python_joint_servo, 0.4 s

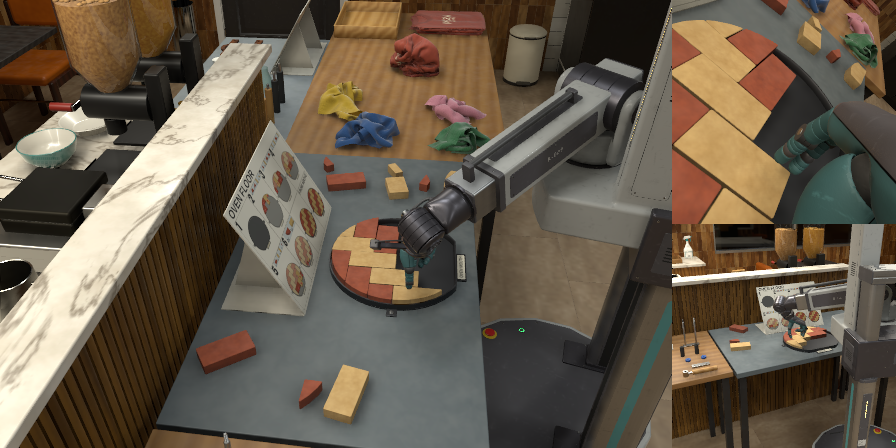R joints -57 76 40 -26 -101 133, 365 319 869, 0 0 -100, 25 -97 0, 58, tips 14 11 122, 24 84 123, 6 84 123, -8 31 78, -18 31 70. Torso joints 700. Base. Camera 131 1312 1745, 31 -75 -59, -93 -37 -2
arm.servo_j([-0.992, 1.318, 0.040, -0.462, -1.766, 2.327])
arm.gripper.move(0.058)
arm.move_thumb(0.014, 0.011, 0.122)
arm.move_index(0.024, 0.084, 0.123)
arm.move_middle(0.006, 0.084, 0.123)
arm.move_ring(-0.008, 0.031, 0.078)
arm.move_little(-0.018, 0.031, 0.070)
torso.move(0.700)
base.move(0.000, 0.000, 0.000)

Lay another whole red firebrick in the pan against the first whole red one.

arm.servo_j([-0.793, 1.312, 0.009, -0.557, -1.636, 2.117])
arm.gripper.move(0.066)
arm.move_thumb(0.015, 0.007, 0.122)
arm.move_index(0.024, 0.088, 0.123)
arm.move_middle(0.006, 0.088, 0.123)
arm.move_ring(-0.008, 0.030, 0.077)
arm.move_little(-0.018, 0.032, 0.071)
